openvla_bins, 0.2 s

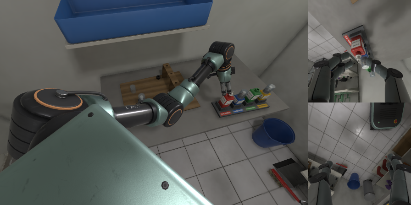R 516 358 368, 0 57 82, -77 -53 37, 126, tips 0 -75 146, 12 74 147, -12 74 147. L 373 -77 672, 48 52 70, 21 -85 48, 35, tips 0 24 145, 12 -31 147, -12 -23 146. Base. Head 40 55. Camera 691, 0 -57 -82

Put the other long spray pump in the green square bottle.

128 128 128 128 128 128 255 128 128 128 128 128 128 128 128 128 89 123 128 99 112 87 74 128 128 128 128 131 128 128 128 128 128 128 128 128 128
